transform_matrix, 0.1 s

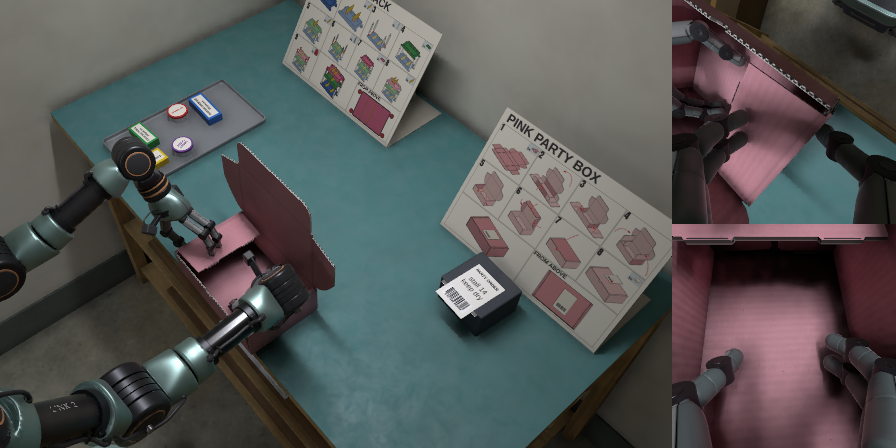R 580 -9 22, 7 60 -79, 100 -2 7, 77, tips 0 -48 145, 12 47 147, -12 46 147. L 537 122 74, 17 -42 -89, -44 78 -45, 64, tips 0 39 145, 12 -41 146, -12 -43 147. Base. Camera 211 -714 1231, 40 48 -79, 77 -64 0
right matrix: -0.030 0.997 0.071 0.580 0.797 -0.020 0.604 -0.009 0.603 0.075 -0.794 0.022; gripper: 0.077; thumb: 0.000 -0.048 0.145; index: 0.012 0.047 0.147; middle: -0.012 0.046 0.147
left matrix: -0.882 -0.438 0.173 0.537 -0.468 0.778 -0.418 0.122 0.048 -0.450 -0.892 0.074; gripper: 0.064; thumb: 0.000 0.039 0.145; index: 0.012 -0.041 0.146; middle: -0.012 -0.043 0.147
base: 0.000 0.000 0.000

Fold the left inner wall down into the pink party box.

right matrix: -0.033 0.996 0.081 0.579 0.803 -0.022 0.596 -0.010 0.595 0.085 -0.799 0.010; gripper: 0.074; thumb: 0.000 -0.045 0.146; middle: -0.012 0.046 0.146
left matrix: -0.913 -0.384 0.141 0.542 -0.408 0.838 -0.362 0.121 0.021 -0.388 -0.922 0.064; gripper: 0.056; thumb: 0.000 0.035 0.145; index: 0.012 -0.036 0.146; middle: -0.012 -0.037 0.147
